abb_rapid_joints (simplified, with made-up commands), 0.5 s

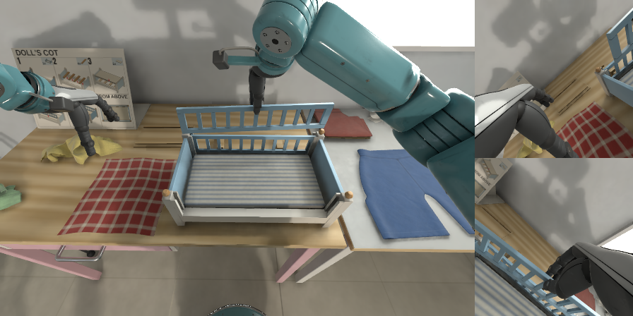R joints 93 17 -63 98 48 -104 66, 560 -46 1045, 1 0 -100, 100 -1 1, 2, tips 15 35 124, 22 52 126, 4 54 125. L joints 101 73 -80 120 68 -74 51, 512 320 1004, 1 -1 -100, -100 -1 -1, 96, tips 15 12 123, 21 -106 124, 4 -107 126. Torso joints 247. Base. Head 0 49. Camera 172 0 1298, 66 0 -75, 0 -100 0
T_ROB_R: MoveAbsJ [93.0,16.6,-62.6,98.5,48.3,-104.5,66.4], v10, fine, tool0;
T_ROB_R: g_MoveTo 2.3;
T_ROB_R: Set_thumb [14.8,35.4,124.4];
T_ROB_R: Set_index [22.2,51.5,125.5];
T_ROB_R: Set_middle [4.0,53.9,125.1];
T_ROB_L: MoveAbsJ [101.2,72.7,-80.1,120.4,67.5,-74.1,50.6], v10, fine, tool0;
T_ROB_L: g_MoveTo 96.0;
T_ROB_L: Set_thumb [15.1,12.2,123.0];
T_ROB_L: Set_index [21.3,-106.0,124.1];
T_ROB_L: Set_middle [4.4,-106.6,125.6];
Set_torso [246.5];
Set_base [0.0,0.0,0.0];
Set_head [0.0,48.6];

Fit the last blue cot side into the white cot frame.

T_ROB_R: MoveAbsJ [106.1,22.8,-76.7,120.1,65.2,-104.2,91.5], v200, fine, tool0;
T_ROB_R: g_MoveTo 0.0;
T_ROB_R: Set_thumb [18.2,63.2,112.5];
T_ROB_R: Set_index [18.7,31.7,115.5];
T_ROB_R: Set_middle [4.9,45.8,120.7];
T_ROB_L: MoveAbsJ [101.2,72.7,-80.0,120.4,67.5,-74.2,50.6], v10, fine, tool0;
T_ROB_L: Set_thumb [15.0,12.5,123.6];
T_ROB_L: Set_index [21.4,-105.8,124.2];
T_ROB_L: Set_middle [4.4,-106.4,125.7];
